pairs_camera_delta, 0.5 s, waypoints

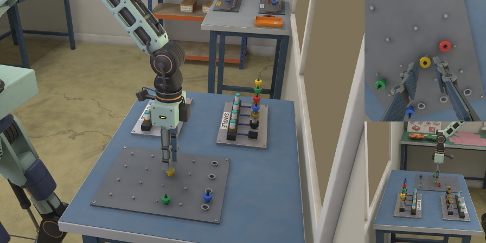R -32 98 1063, 0 86 51, 29 -49 82, 31. Base. Camera 673, 0 -86 -51

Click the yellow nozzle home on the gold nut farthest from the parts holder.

position x=+0 y=+19 z=+11 | base forward=+0 left=+0 turn_left=+0.0
